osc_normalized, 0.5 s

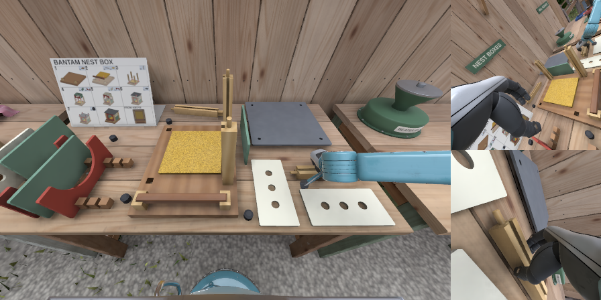R 468 -351 28, -1 -50 -87, 100 -2 0, 29, tips 15 24 124, 25 69 125, 7 68 125. L 356 400 373, 21 -14 -97, -80 55 -25, 50, tips 15 -14 124, 24 -79 125, 7 -80 125. Base. Head 0 48. Camera 153 0 494, 67 0 -74, 0 -100 0

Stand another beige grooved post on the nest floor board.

[0.000, -0.001, 0.198, 0.000, 0.000, 0.000, 0.71, -0.016, -0.117, 0.067, 0.008, 0.066, 0.026, 0.004, 0.067, 0.034, 0.000, 0.000, 0.000, 0.000, 0.000, 0.000, -0.05, 0.000, 0.000, 0.000, 0.000, 0.000, 0.000, 0.000, 0.000, 0.000, 0.000, 0.000, 0.000, 0.000, 0.000]
